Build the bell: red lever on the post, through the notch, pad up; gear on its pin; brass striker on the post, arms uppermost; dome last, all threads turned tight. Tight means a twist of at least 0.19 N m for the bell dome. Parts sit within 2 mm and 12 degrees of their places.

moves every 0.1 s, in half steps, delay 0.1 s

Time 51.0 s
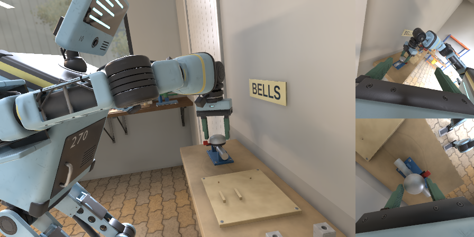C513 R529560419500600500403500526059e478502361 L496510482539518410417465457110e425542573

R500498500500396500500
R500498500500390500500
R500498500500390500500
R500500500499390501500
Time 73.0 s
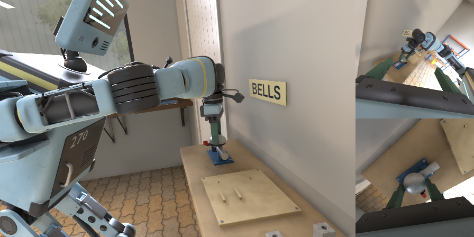C513 R529561419500600500469500405054e479506361 L496510482539518410417465457110e425542573

R500500500500504500500
hold
R499496501
R500480500
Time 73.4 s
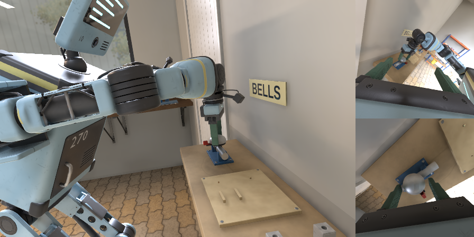C513 R529561419500600500467500406070e479506361 L496510482539518410417465457110e425542573

R497458500
R479438497
R456428493
R444434491
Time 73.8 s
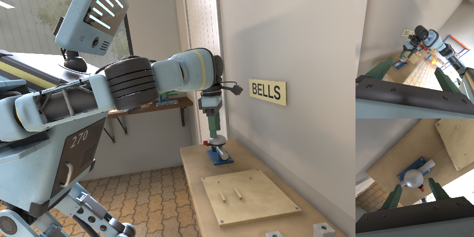C513 R525549418500600500467500406070e477499357 L496510482539518410417465457110e425542573

R442450493
R456468496
R473482497
R487492498
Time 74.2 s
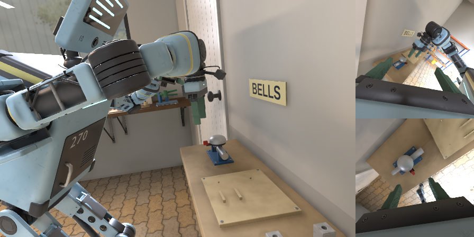C513 R515541417500600500467500406070e475495352 L496510482539518410417465457110e425542573

hold
R500500500
hold
hold
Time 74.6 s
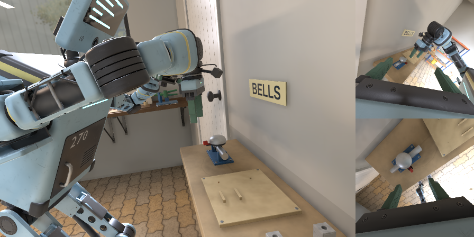C513 R514540417500600500467500406070e475494352 L496510482539518410417465457110e425542573

hold
hold
hold
hold
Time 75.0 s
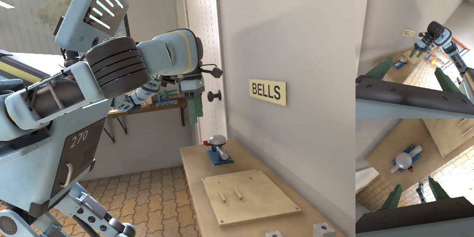C513 R514540417500600500467500406070e475494352 L496510482539518410417465457110e425542573

hold
hold
hold
hold
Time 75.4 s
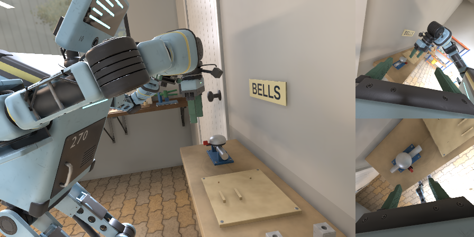C513 R514540417500600500467500406070e475494352 L496510482539518410417465457110e425542573

done
